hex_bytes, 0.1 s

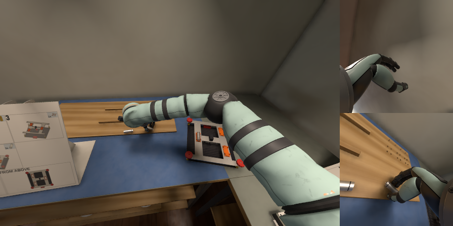R -86 460 395, 1 100 0, 41 -1 91, 24, tips 13 21 104, 20 57 105, 5 58 106. L -475 32 284, -38 57 73, 27 82 -51, 43, tips 13 -11 104, 20 -67 106, 5 -67 105. Base. Head -12 30. Camera 483, 3 66 75, 100 -4 0

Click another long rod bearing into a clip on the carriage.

7FF7FF809800800800C7A80183D8017FF7BE7F68007B980280080080080080080077A800800800800800800800800800800800800800800
